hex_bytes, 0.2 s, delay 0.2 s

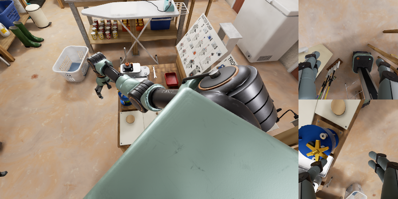R -243 691 507, 0 100 -1, -81 0 -59, 98, tips 0 -59 145, 12 56 147, -12 56 146. L -596 590 -7, 0 100 0, 64 0 77, 126, tips 0 75 145, 12 -74 147, -12 -74 147. Base. Head -50 57. Camera 1674, 0 84 54, 100 0 0

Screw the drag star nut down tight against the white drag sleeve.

9067A27FB80080080039C8008008008008008008008008007F87FF7FC800800800000800800800800800800800800800800800800800800
